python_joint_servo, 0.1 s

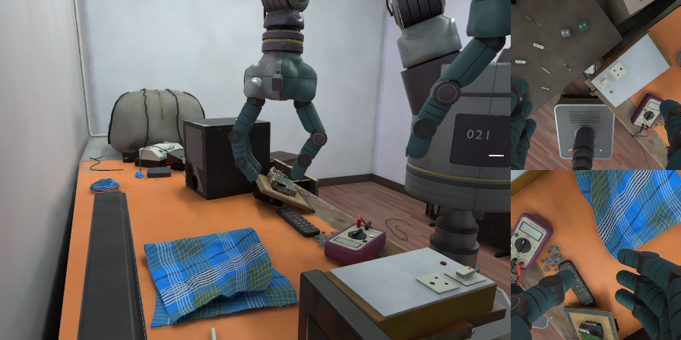R joints 4 36 -30 113 0 21 50, 565 -478 933, 5 -2 -100, 21 -98 3, 65, tips 0 -48 232, 37 45 235, 0 46 235, -37 46 235. L joints -29 55 -9 84 -15 50 123, 717 -98 1028, 0 0 -100, 0 -100 0, 202, tips 0 120 232, 37 -117 234, 0 -117 234, -37 -117 234. Torso joints 197. Camera 1294 -272 1117, -92 -32 -25, -33 94 0
right.servo_j([0.072, 0.634, -0.529, 1.971, 0.002, 0.372, 0.865])
right.gripper.move(0.065)
right.move_thumb(0.000, -0.048, 0.232)
right.move_index(0.037, 0.045, 0.235)
right.move_middle(0.000, 0.046, 0.235)
right.move_ring(-0.037, 0.046, 0.235)
left.servo_j([-0.498, 0.965, -0.152, 1.459, -0.256, 0.878, 2.151])
left.gripper.move(0.202)
left.move_thumb(0.000, 0.120, 0.232)
left.move_index(0.037, -0.117, 0.234)
left.move_middle(0.000, -0.117, 0.234)
left.move_ring(-0.037, -0.117, 0.234)
torso.move(0.197)

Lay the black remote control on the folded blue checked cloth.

right.servo_j([0.095, 0.621, -0.498, 2.036, -0.056, 0.335, 0.762])
right.gripper.move(0.066)
right.move_thumb(0.000, -0.048, 0.231)
right.move_index(0.037, 0.046, 0.235)
right.move_ring(-0.037, 0.046, 0.234)
left.servo_j([-0.499, 0.964, -0.153, 1.461, -0.257, 0.876, 2.152])
